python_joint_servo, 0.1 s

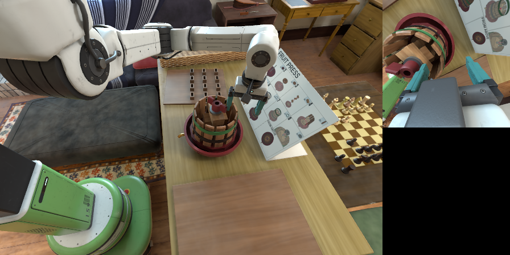R joints -70 66 86 105 -68 -99 -98, 744 112 222, 0 1 -100, 92 -40 0, 94. Torso joints 552. Base. Camera 482 -269 705, 10 57 -82, 98 -19 -1
arm.servo_j([-1.223, 1.159, 1.501, 1.825, -1.180, -1.736, -1.710])
arm.gripper.move(0.094)
torso.move(0.552)
base.move(0.000, 0.000, 0.000)

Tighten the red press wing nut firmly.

arm.servo_j([-1.260, 1.169, 1.553, 1.931, -1.194, -1.729, -1.907])
base.move(0.000, 0.000, -0.001)
